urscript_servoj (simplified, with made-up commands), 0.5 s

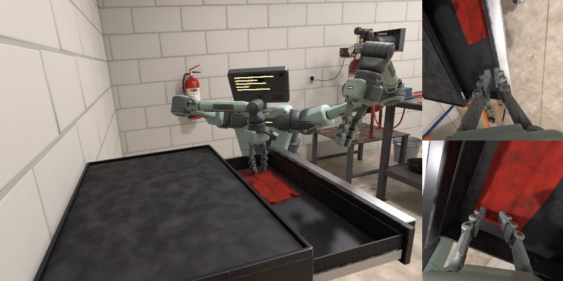R joints 111 9 -90 100 -68 89 31, 411 97 873, -3 2 -100, 87 -50 -4, 40. L joints -33 119 58 78 121 -97 -119, 549 401 1055, 24 -24 -94, -66 66 -34, 9. Torso joints 232. Camera 1367 451 1291, -83 -49 -28, -49 87 -7
right: servoj([1.9290, 0.1519, -1.5688, 1.7381, -1.1809, 1.5482, 0.5389])
right: rq_move(166)
left: servoj([-0.5791, 2.0739, 1.0136, 1.3530, 2.1169, -1.6922, -2.0719])
left: rq_move(235)
set_torso([0.232])

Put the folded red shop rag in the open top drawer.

right: servoj([1.9294, 0.1460, -1.5676, 1.7432, -1.1798, 1.5442, 0.5488])
left: servoj([-0.5800, 2.0746, 1.0135, 1.3517, 2.1172, -1.6921, -2.0726])
left: rq_move(234)
